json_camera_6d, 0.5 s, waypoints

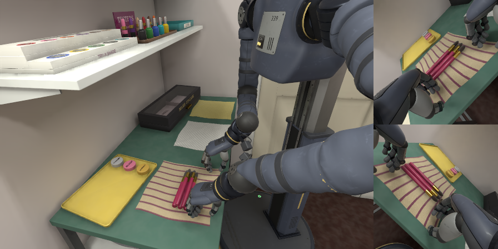R 110 169 762, 6 87 50, -100 1 9, 24, tips 15 28 124, 21 66 125, 4 66 125, -12 67 122, -27 69 110. L 58 260 610, 6 86 50, 88 19 -44, 24, tips 15 -27 124, 21 -66 125, 4 -67 125, -12 -67 122, -28 -69 109. Base. Camera 1021, -6 -86 -50
{"right": {"position": [0.110, 0.169, 0.762], "rotation": [-0.074, 0.499, -0.863, -0.996, 0.014, 0.093], "gripper": 0.024, "thumb": [0.015, 0.028, 0.124], "index": [0.021, 0.066, 0.125], "middle": [0.004, 0.066, 0.125], "ring": [-0.012, 0.067, 0.122], "little": [-0.027, 0.069, 0.110]}, "left": {"position": [0.058, 0.260, 0.610], "rotation": [0.475, -0.464, 0.748, 0.878, 0.194, -0.437], "gripper": 0.024, "thumb": [0.015, -0.027, 0.124], "index": [0.021, -0.066, 0.125], "middle": [0.004, -0.067, 0.125], "ring": [-0.012, -0.067, 0.122], "little": [-0.028, -0.069, 0.109]}, "base": [0.000, 0.000, 0.000]}

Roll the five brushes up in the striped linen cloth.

{"right": {"position": [0.111, 0.182, 0.770], "rotation": [-0.074, 0.498, -0.864, -0.996, 0.014, 0.093], "gripper": 0.024, "thumb": [0.015, 0.027, 0.124], "index": [0.021, 0.066, 0.125], "middle": [0.004, 0.066, 0.124], "ring": [-0.012, 0.067, 0.122], "little": [-0.027, 0.069, 0.109]}, "left": {"position": [0.058, 0.274, 0.618], "rotation": [0.475, -0.463, 0.748, 0.878, 0.196, -0.436], "gripper": 0.024, "thumb": [0.015, -0.028, 0.124], "index": [0.021, -0.067, 0.125], "middle": [0.004, -0.066, 0.125], "ring": [-0.012, -0.067, 0.122], "little": [-0.028, -0.069, 0.109]}, "base": [0.000, 0.000, 0.000]}
